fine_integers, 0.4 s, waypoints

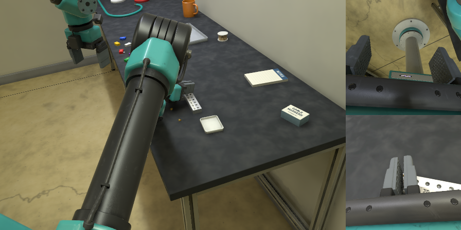R 800 -3 49, 83 -48 -30, -50 -87 1, 7. L 587 220 230, 0 0 -100, 0 -100 0, 94. Camera -32 -419 605, 69 42 -59, 45 -89 -10
80002,-311,4882,22325,-5855,16366,667,58660,22030,22993,31413,-1,4,9400

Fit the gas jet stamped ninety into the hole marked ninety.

79989,-294,4470,22326,-5851,16364,548,58665,22032,22992,31412,-1,4,9400
